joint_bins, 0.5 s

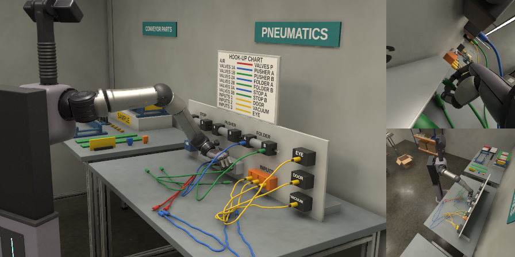R joints 105 41 14 68 77 73 -28, 470 -544 902, 4 -46 -89, -40 -82 40, 3, tips 15 28 90, 15 47 92, 6 38 52, -9 37 47. Torso joints 824. Base. Camera -1098 -1293 1488, 84 49 -23, 51 -86 1

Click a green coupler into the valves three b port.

126 127 129 125 129 128 127 0 128 130 127 128 127 127 128 128 128 128 128 128 128 128 128 128
